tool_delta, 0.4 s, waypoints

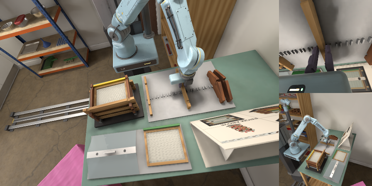R 124 598 369, 0 100 0, 99 0 12, 18. Base. Camera 650, -16 86 49, 98 19 0

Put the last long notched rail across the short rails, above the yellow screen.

R500496509500500500482 B500500500
